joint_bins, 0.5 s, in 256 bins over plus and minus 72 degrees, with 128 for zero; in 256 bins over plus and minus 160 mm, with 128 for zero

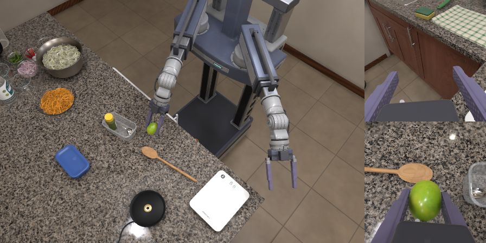R joints -29 47 47 -10 -58 20, 610 96 1019, 53 12 -84, 20 -98 -1, 44. L joints 50 4 26 1 -30 -1, 459 658 1098, 56 66 -50, 76 -65 0, 80. Torso joints 729. Camera 962 598 2081, -38 -35 -86, -70 71 2

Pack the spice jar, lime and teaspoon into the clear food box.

151 139 139 145 126 97 108 128 128 128 128 128 128 255 128
